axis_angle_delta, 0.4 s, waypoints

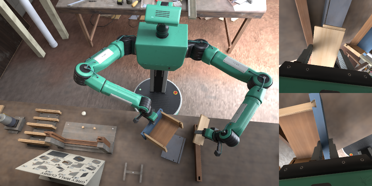R 533 -12 174, 14 24 -96, -49 -83 -28, 18. L 584 301 185, -25 -43 -87, -16 -86 48, 69. Base. Camera 899 13 1269, -46 -11 -88, -13 99 -5

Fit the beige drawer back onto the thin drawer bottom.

right position: 0.0 0.0 0.1; rotation: 0.85 -0.48 0.22 0.4; gripper: 0.0
left position: 3.4 -8.9 7.1; rotation: -0.93 0.26 -0.27 24.1; gripper: 5.9
base: 0.0 0.0 0.0
